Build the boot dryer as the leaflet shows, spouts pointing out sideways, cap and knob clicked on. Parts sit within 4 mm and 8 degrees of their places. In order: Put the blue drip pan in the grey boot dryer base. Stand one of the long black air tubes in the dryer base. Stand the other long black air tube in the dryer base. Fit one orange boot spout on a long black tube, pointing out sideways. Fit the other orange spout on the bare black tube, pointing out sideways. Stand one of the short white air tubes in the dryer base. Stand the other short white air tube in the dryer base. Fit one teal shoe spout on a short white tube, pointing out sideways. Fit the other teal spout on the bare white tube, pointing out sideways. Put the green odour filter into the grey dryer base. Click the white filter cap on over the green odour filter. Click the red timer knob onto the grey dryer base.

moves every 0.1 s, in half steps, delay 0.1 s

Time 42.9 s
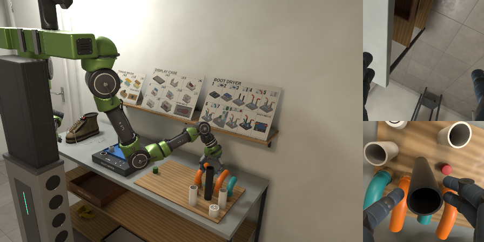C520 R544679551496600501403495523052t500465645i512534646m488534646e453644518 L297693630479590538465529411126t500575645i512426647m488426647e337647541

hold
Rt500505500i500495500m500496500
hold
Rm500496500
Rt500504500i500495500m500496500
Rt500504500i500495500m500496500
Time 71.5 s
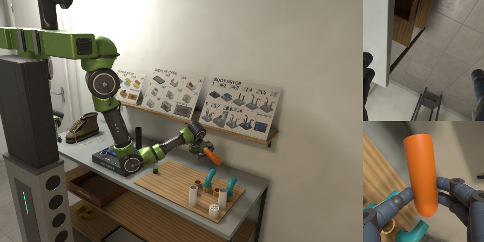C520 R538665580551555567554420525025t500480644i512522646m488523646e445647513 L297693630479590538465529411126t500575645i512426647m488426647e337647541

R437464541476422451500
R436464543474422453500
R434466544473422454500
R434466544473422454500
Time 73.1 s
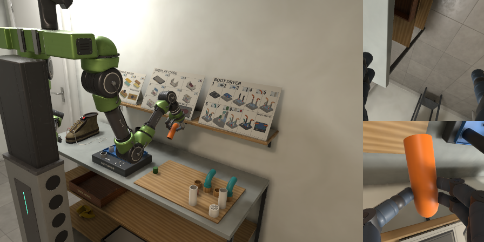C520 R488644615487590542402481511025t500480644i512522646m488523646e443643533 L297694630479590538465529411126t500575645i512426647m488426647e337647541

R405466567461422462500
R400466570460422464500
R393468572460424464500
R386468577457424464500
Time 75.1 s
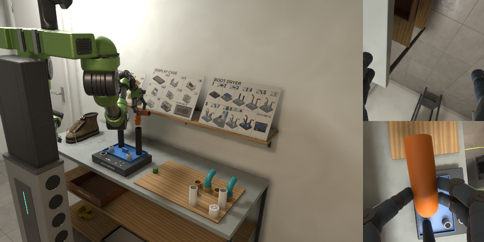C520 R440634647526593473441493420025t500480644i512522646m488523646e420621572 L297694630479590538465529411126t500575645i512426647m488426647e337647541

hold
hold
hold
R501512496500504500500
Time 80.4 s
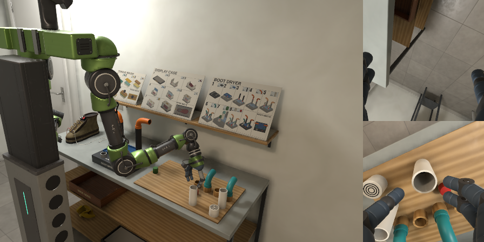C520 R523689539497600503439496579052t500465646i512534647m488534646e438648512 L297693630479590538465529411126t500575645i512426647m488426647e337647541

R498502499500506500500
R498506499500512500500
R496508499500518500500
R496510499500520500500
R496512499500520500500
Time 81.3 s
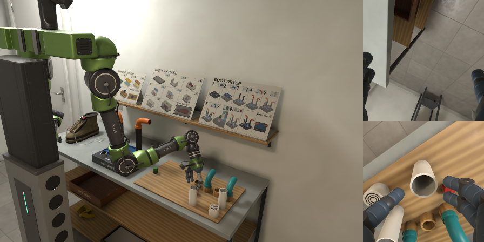C520 R522694539498600503454496589052t500465646i512534647m488534646e440648512 L297693630479590538465529411126t500575645i512426647m488426647e337647541

R498550499
R498536499
R498520499
hold
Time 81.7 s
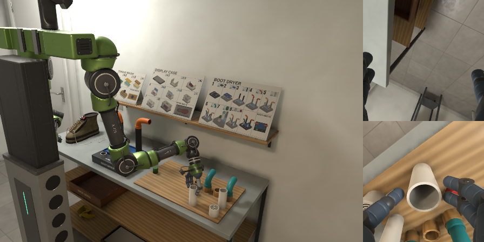C520 R522701539497600503455496589052t500465646i512534647m488534646e440648512 L297693630479590538465529411126t500575645i512426647m488426647e337647541

hold
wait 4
R497498500
hold
hold
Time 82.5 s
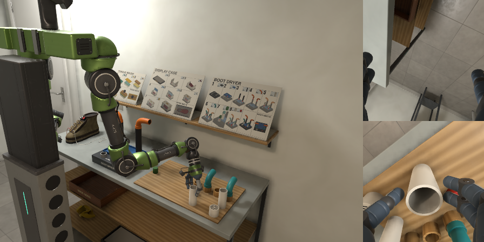C520 R522701539498600503455496589052t500465646i512534647m488534646e439648512 L297693630479590538465529411126t500575645i512426647m488426647e337647541

R498498499t500505500i500495500m500495500
hold
Rt500505500i500495500
Rt500506500i500495500m500495500
Rt500506500i500495500m500495500
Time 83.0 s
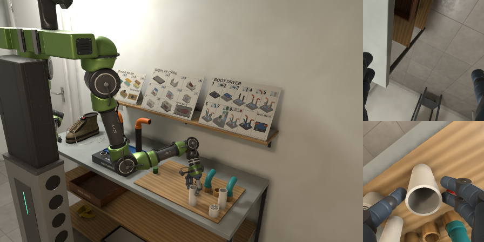C520 R522701539498600503455496589041t500471646i512529647m488529647e439648512 L297693630479590538465529411126t500575645i512426647m488426647e337647541

Rt500506500i500495500m500495500
Rt500501500i500495500m500500501
Rt500509497i500494498m500494498
Rt500525490i500482494m500481494
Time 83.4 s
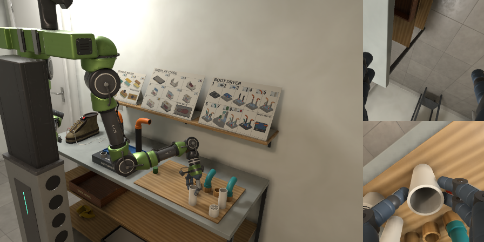C520 R522701539498600503455496589037t500473646i512526647m488527647e439648512 L297693630479590538465529411126t500575645i512426647m488426647e337647541

Rt500531485i500477491m500476491
R493486502503500497500t500529487
R486466507504498493500i500477492m500476492
R464448527506490489500
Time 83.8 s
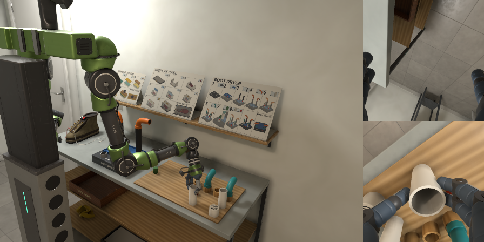C520 R522700539498600504455496589033t500477644i512526646m488527646e438648512 L298693630479590538465529411126t500575645i512426647m488426647e337647541

R434442554509476486500
R404446581509464486500
R383452600510454488500t500531486i500473490m500472490
R374458608509450489500t500534483i500470488m500469488
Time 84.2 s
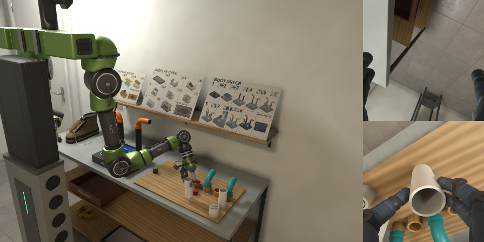C520 R511692549505600508443496582033t500477644i512525646m488526646e428650508 L297693630479590538465529411126t500575645i512426647m488426647e337647541

R371464611509446492500t500537480i500468486m500466486
R371468611509444495500
R371472611508444496500
R370474613510444498500
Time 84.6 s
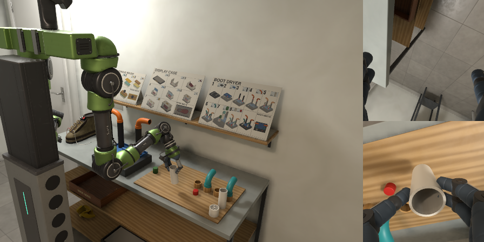C520 R488685569506599515419496558032t500477644i512525646m488526646e423650502 L297694630479590538465529411126t500575645i512426647m488426647e337647541

R370476613510444498500
R370476613510444498500
R371476614508446499500
R370478616508448499500
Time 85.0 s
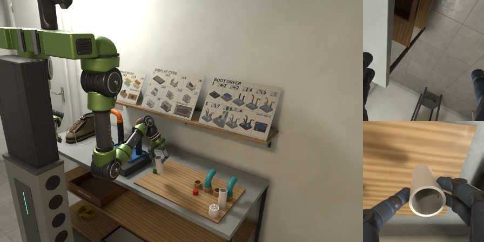C520 R467681588503598521405496530032t500477644i512525646m488526646e424650503 L297693630479590538465529411126t500575645i512426647m488426647e337647541

R370480616507450501500
R370480616507452501500
R368482614506456502500
R368482614504458501500
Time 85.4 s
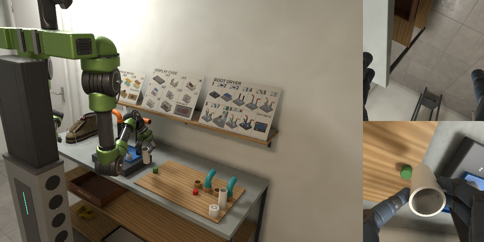C520 R448678605498597524400496506032t500477644i512525646m488526646e425649512 L297694630479590538465529411126t500575645i512426647m488426647e337647541

R368482614504460501500
R367482616502462501500
R367484616499466502500
R368484614494468501500
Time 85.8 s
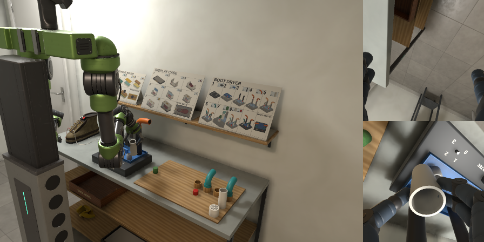C520 R423676626491597523402496482032t500477644i512525646m488526646e421647528 L297694630479590538465529411126t500575645i512426647m488426647e337647541

R368486614493470499500
R368488614488470498500
R368490611481472497500
R377496601474474494500
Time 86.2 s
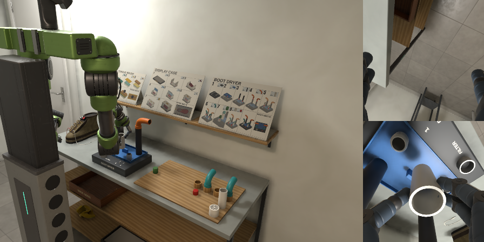C520 R402674645489598515406495465032t500477644i512525646m488526646e412637549 L297694630479590538465529411126t500575645i512426647m488426647e337647541

R395502582468480492500
R425504555472486493500
R461502528483492496500
Rt500536481i500467486m500466485
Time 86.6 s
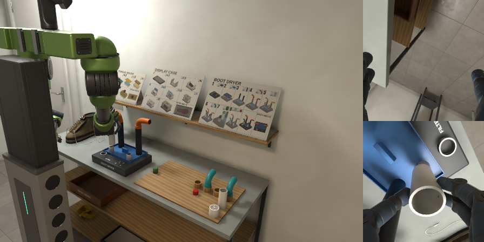C520 R387675656493600498410493457032t500477644i512525646m488526646e403622568 L297694630479590538465529411126t500575645i512426647m488426647e337647541

R500498497
hold
hold
R500498497500500500500
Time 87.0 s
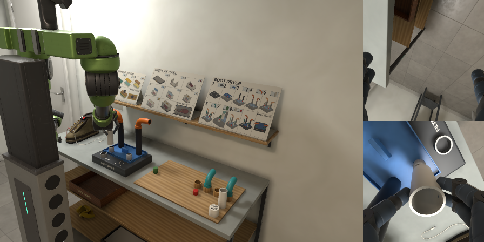C520 R387675656493600497410493457032t500477644i512525646m488526646e402621568 L297693630479590538465529411126t500575645i512426647m488426647e337647541

hold
R503504497
R507516495498500499500
R509524495
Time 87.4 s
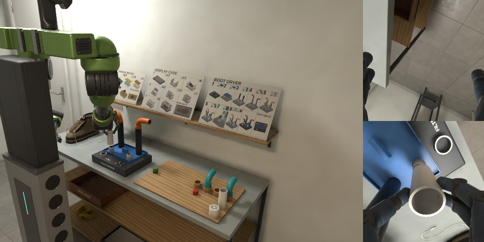C520 R387676656493600497410493457032t500477644i512525646m488526646e403621568 L297694630479590538465529411126t500575645i512426647m488426647e337647541

R507526495
R503524497
R500522497
R500520497
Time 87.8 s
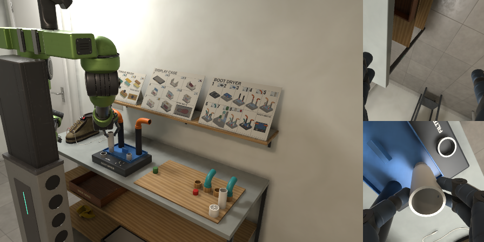C520 R388680656494600496410493457032t500477644i512525646m488526646e403621568 L297694630479590538465529411126t500575645i512426647m488426647e337647541

R500520497
R501524498
R503528497
R503532497
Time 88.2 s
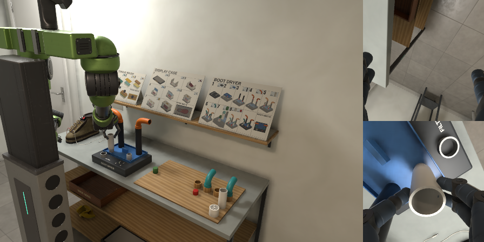C520 R388685656494600496410493457032t500477644i512525646m488526646e403621569 L297694630479590538465529411126t500575645i512426647m488426647e337647541

R501532496
R500528497
hold
hold
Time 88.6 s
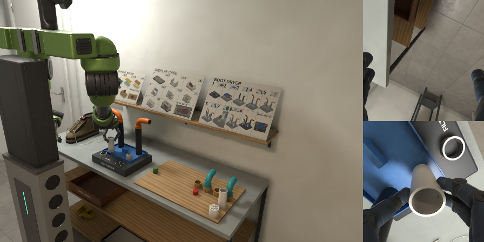C520 R388689656494600496410493457032t500477644i512525646m488526646e402620569 L297694630479590538465529411126t500575645i512426647m488426647e337647541

Rt500535482
hold
hold
Rt500519493i500483494m500482494
R500500497t500501500i500499500m500499500
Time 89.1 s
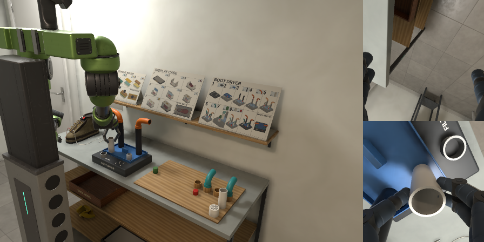C520 R388689656494600496410493457035t500475644i512526646m488527646e402620569 L297694630479590538465529411126t500575645i512426647m488426647e337647541

R500498497t500499500i500501500m500501500
R500494497t500498500i500502500m500502500
R503476497503500500500t500497500i500503500m500503500
R505454494509500502500t500493500i500507500m500507500
R519444480520504507500t500491501i500507500m500507500
R536446463532506511500t500493501i500505500m500504500
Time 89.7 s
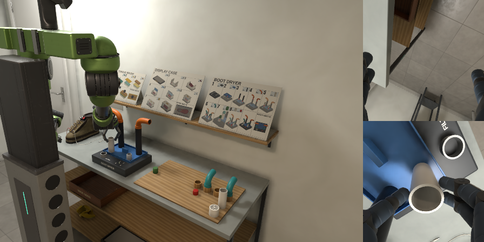C520 R388684656493600501410494457047t500469645i512532646m488533646e404624566 L297694630479590538465529411126t500575645i512426647m488426647e337647541

R568456437538510511500i500502500m500501500
R599462416538514511500
R622470401532520508500
R634478393525524505500
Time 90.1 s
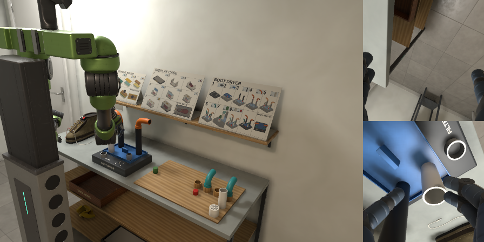C520 R402677645487597522407496463052t500465645i512534646m488534646e414640544 L297694630479590538465529411126t500575645i512426647m488426647e337647541

R638486391516526503500
R638492391512528502500
R636496392507530501500
R636498392504532498500
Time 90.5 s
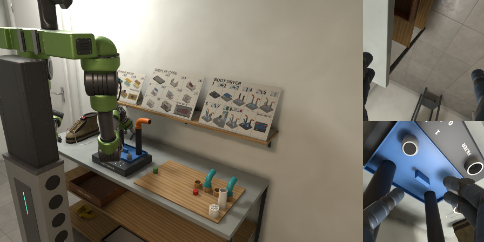C520 R422675630489594531403497475052t500465645i512534646m488534646e422647524 L297694630479590538465529411126t500575645i512426647m488426647e337647541

R638500394501534498500
R638500394500538500500
R637502395498540499500
R637504395498542499500
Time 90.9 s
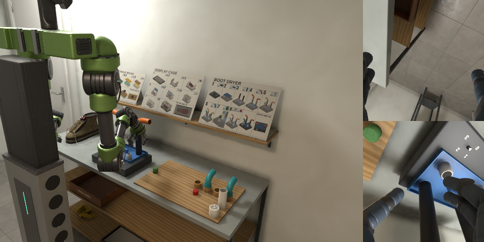C520 R445675613495594534400497494052t500465645i512534646m488534646e425650510 L297694630479590538465529411126t500575645i512426647m488426647e337647541

R635506397496544499500
R637506398496546499500
R637506398496548499500
R637510398496550499500
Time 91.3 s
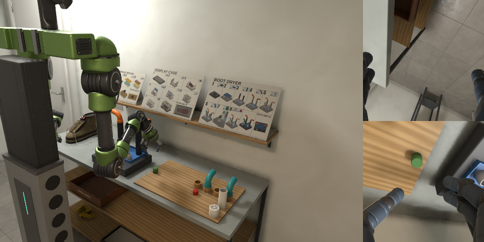C520 R467676597503594533402497519052t500465645i512534646m488534646e424650503 L297694630479590538465529411126t500575645i512426647m488426647e337647541

R637510398494550501500
R639510399494550501500
R639510399493550502500
R640512401494552501500
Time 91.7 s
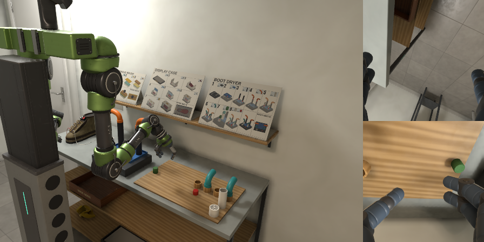C520 R493678578511595528413496548052t500465645i512534646m488534646e424650504 L297694630479590538465529411126t500575645i512426647m488426647e337647541

R640514401493550502500
R641514399495550503500
R643514400493548505500
R643514400492546506500
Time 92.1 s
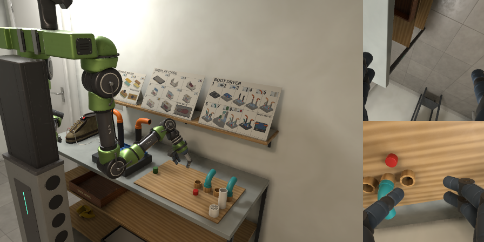C520 R516681562516596521430496571052t500465645i512534646m488534646e431649510 L297694630479590538465529411126t500575645i512426647m488426647e337647541

R643516403491542508500
R643516403491540511500
R643520406490538515500
R642520408489536519500
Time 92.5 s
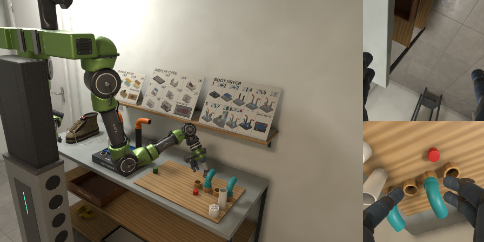C520 R537683548514598514446496584052t500465645i512534646m488534646e448646516 L297693630479590538465529411126t500575645i512426647m488426647e337647541

R631522421488530524500
R611522439485522527500
R576518462489512522500
R539508481493506512500
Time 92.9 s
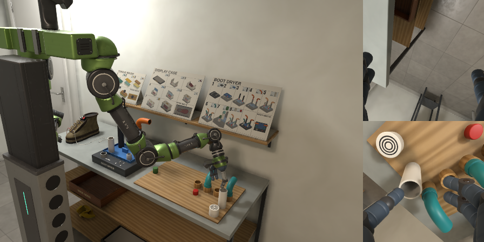C520 R559688535500600505461495592052t500465645i512534646m488534646e470636520 L298693630479590538465529411126t500575645i512426647m488426647e337647541

hold
hold
hold
hold
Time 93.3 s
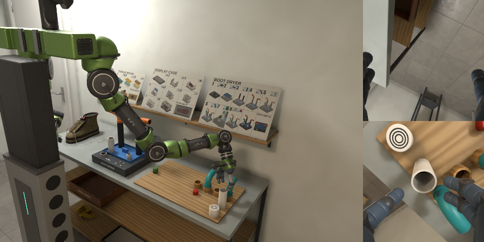C520 R560688534498600504462496593052t500465645i512534646m488534646e473634521 L297693630479590538465530411126t500575645i512426647m488426647e337647541

hold
R497508500500508500500
R496516499500514500500
R494532501500518500500
